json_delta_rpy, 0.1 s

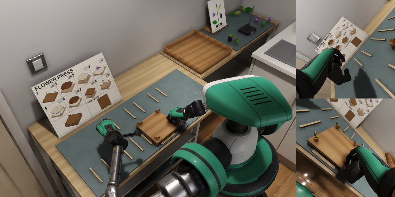R 375 -66 44, 1 0 -100, 99 15 1, 4, tips 19 32 107, 18 59 109, 7 45 63, -10 43 56, -22 42 51. L 530 250 119, 41 0 -91, -86 32 -39, 14, tips 17 -27 107, 17 -68 108, 6 -43 74, -10 -40 66, -21 -39 60. Base. Camera -199 653 1173, 52 -48 -71, -68 -73 0

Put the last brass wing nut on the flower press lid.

{"right": {"position": {"x": 0.2, "y": 0.0, "z": 1.4}, "grip": 0.10, "thumb": {"thumb_x": 0.0, "thumb_y": -2.2, "thumb_z": -0.4}, "index": {"index_x": -0.3, "index_y": 3.1, "index_z": -0.5}}, "left": {"grip": 0.14}}
